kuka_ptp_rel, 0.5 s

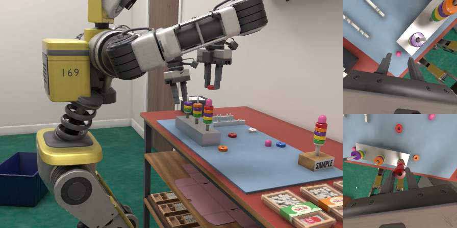R joints 114 26 -99 103 111 -87 54, 397 -64 212, 0 -1 -100, 36 -93 1, 29. L joints 101 55 -103 120 92 -69 0, 400 161 113, 12 -22 -97, -90 -43 -1, 44. Torso joints 366. Base. Camera -208 -993 386, 43 87 -25, 90 -43 4

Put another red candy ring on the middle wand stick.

R: PTP_REL {A1 -2.15, A2 -13.07, A3 1.08, A4 -8.72, A5 -0.31, A6 1.30, A7 4.35}
R: GRIP(23.9)
L: PTP_REL {A1 -5.18, A2 -2.63, A3 -2.42, A4 -3.55, A5 -2.56, A6 1.64, A7 -9.45}
